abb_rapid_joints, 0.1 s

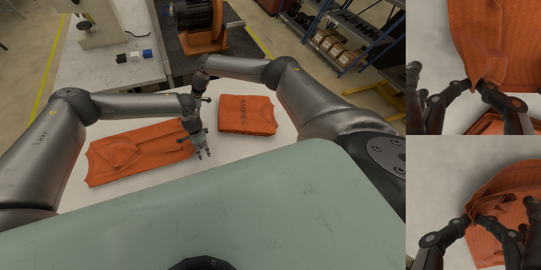R joints 72 25 -91 70 -64 2 -47, 587 -80 76, -3 32 -95, -100 0 3, 1, tips 0 -11 145, 23 78 145, 0 8 147, -23 77 145. L joints 77 3 -106 97 -67 -16 1, 390 -88 76, 1 -14 -99, 100 0 1, 1, tips 0 11 145, 23 -80 144, 0 -8 147, -23 -77 145. Torso joints 854. Base. Camera 116 -20 740, 42 -13 -90, -29 -96 0
T_ROB_R: MoveAbsJ [71.9,24.8,-91.0,70.0,-64.4,2.4,-47.0], vmax, fine, tool0;
T_ROB_R: g_MoveTo 1.3;
T_ROB_R: Set_thumb [0.0,-11.3,145.4];
T_ROB_R: Set_index [23.0,78.3,145.2];
T_ROB_R: Set_middle [0.0,7.7,146.7];
T_ROB_R: Set_ring [-23.0,77.1,145.4];
T_ROB_L: MoveAbsJ [77.0,3.3,-106.0,96.8,-66.7,-16.0,1.3], vmax, fine, tool0;
T_ROB_L: g_MoveTo 1.0;
T_ROB_L: Set_thumb [0.0,10.8,145.2];
T_ROB_L: Set_index [23.0,-80.1,144.4];
T_ROB_L: Set_middle [0.0,-7.9,147.5];
T_ROB_L: Set_ring [-23.0,-77.2,145.1];
Set_torso [854.1];
Set_base [0.0,0.0,0.0];

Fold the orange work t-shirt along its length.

T_ROB_R: MoveAbsJ [72.8,24.2,-89.6,72.3,-65.2,1.5,-44.5], vmax, fine, tool0;
T_ROB_R: g_MoveTo 0.0;
T_ROB_R: Set_thumb [0.0,-2.7,141.5];
T_ROB_R: Set_index [23.0,77.2,145.2];
T_ROB_R: Set_middle [0.0,-4.2,141.5];
T_ROB_R: Set_ring [-23.0,77.6,145.4];
T_ROB_L: MoveAbsJ [78.5,8.3,-104.5,102.6,-67.1,-15.4,1.7], vmax, fine, tool0;
T_ROB_L: g_MoveTo 0.0;
T_ROB_L: Set_thumb [0.0,-5.5,137.6];
T_ROB_L: Set_index [23.0,-79.1,144.4];
T_ROB_L: Set_middle [0.0,17.7,133.7];
T_ROB_L: Set_ring [-23.0,-78.1,145.0];
Set_base [0.1,-0.1,0.0];
